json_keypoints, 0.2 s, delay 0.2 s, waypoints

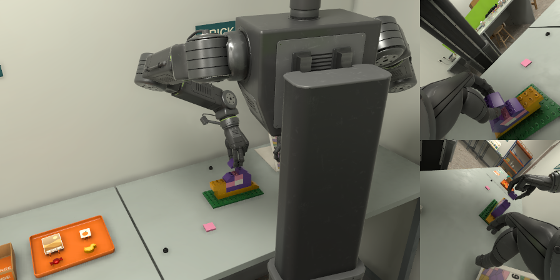R 381 -139 92, 0 0 -100, -22 97 0, 54, tips 12 6 104, 20 73 106, 5 73 105, -8 34 56, -18 33 50. L 340 73 135, 0 -1 -100, 99 17 0, 26, tips 13 -20 104, 19 -58 105, 5 -58 105, -9 -36 47, -18 -35 42. Base. Camera -761 405 817, 86 -20 -46, -24 -97 -3
{"right": {"points": [381.2, -139.4, 211.7, 389.4, -175.5, 91.7, 372.8, -103.1, 91.8], "thumb": [12.2, 5.8, 104.5], "index": [20.4, 72.5, 105.8], "middle": [5.0, 72.8, 105.4], "ring": [-8.0, 33.9, 55.6], "little": [-18.1, 32.9, 50.3]}, "left": {"points": [339.6, 74.7, 254.9, 362.3, 77.0, 134.9, 317.4, 69.3, 134.9], "thumb": [13.0, -19.8, 104.3], "index": [19.4, -57.9, 105.4], "middle": [4.9, -58.0, 104.9], "ring": [-8.8, -35.9, 46.7], "little": [-18.4, -35.0, 42.3]}, "base": [0.0, 0.0, 0.000]}

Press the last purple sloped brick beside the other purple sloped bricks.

{"right": {"points": [379.8, -140.7, 212.0, 389.1, -176.7, 91.9, 372.1, -104.0, 92.0], "thumb": [12.3, 5.4, 104.5], "index": [20.4, 72.0, 105.6], "middle": [5.0, 73.0, 105.4], "little": [-18.0, 32.9, 50.4]}, "left": {"points": [342.4, 79.6, 241.4, 358.4, 81.5, 121.5, 327.8, 76.3, 121.3], "thumb": [15.8, -49.1, 93.0], "index": [17.6, -41.2, 100.1], "middle": [4.5, -43.0, 99.0], "ring": [-8.1, -34.8, 47.8], "little": [-17.8, -34.1, 43.1]}, "base": [0.3, 0.1, 0.000]}
